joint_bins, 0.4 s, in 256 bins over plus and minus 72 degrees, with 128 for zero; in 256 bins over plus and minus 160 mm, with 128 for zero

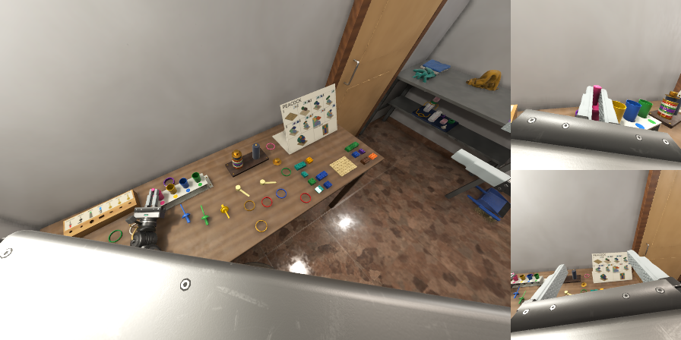R joints -29 57 64 142 -45 7 -101, 404 -399 583, 84 53 -7, 53 -81 23, 110. L joints -11 30 -28 58 61 34 -119, 415 517 122, 96 17 21, 17 -99 0, 12. Torso joints 912. Base. Head 8 55. Camera 117 5 817, 57 8 -82, 14 -99 0

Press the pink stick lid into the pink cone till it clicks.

127 127 130 128 127 130 128 255 126 130 127 135 130 125 126 74 128 128 128 128 128 128
